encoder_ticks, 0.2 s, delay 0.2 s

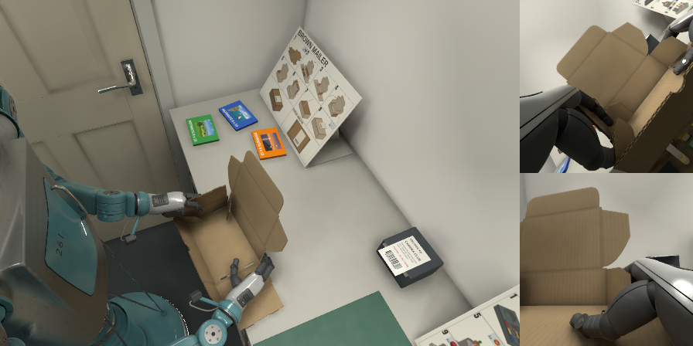R joints 4 9 -13 78 109 -24 -56, 491 -84 871, 36 79 -50, 89 -11 45, 59, tips 38 14 123, 17 91 125, 4 85 126. L joints -10 16 -41 124 -47 -55 47, 380 103 922, 50 7 -86, -86 11 -49, 34, tips 11 -22 124, 20 -70 125, 3 -73 125. Torso joints 399. Base. Camera 355 -442 1781, 24 56 -79, 93 -37 2
2097,2147,1905,2940,3285,1775,1410,59,38,14,123,17,91,125,4,85,126,1932,2234,1587,3454,1517,1423,2582,34,11,-22,124,20,-70,125,3,-73,125,399,0,0,2048

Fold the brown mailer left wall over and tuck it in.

2099,2124,1929,2918,3295,1753,1345,63,15,8,124,21,86,125,4,85,125,2102,2218,1549,3421,1808,1185,2284,36,25,-20,125,20,-71,125,5,-72,126,398,0,0,2048
